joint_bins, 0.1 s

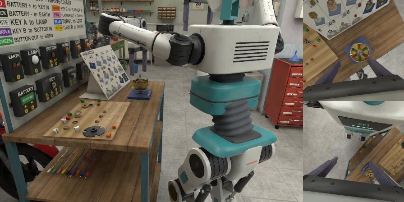R joints 150 15 -100 88 -33 98 -107, 305 -22 1222, 0 0 -100, 0 100 0, 128. L joints 110 41 -104 91 104 -89 80, 499 220 981, 1 0 -100, 53 -85 0, 105. Torso joints 334. Base. Camera -633 664 1264, 85 -40 -36, -42 -91 1

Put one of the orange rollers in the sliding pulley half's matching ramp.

128 128 128 128 128 128 128 255 131 143 127 147 125 128 122 130 128 128 128 128
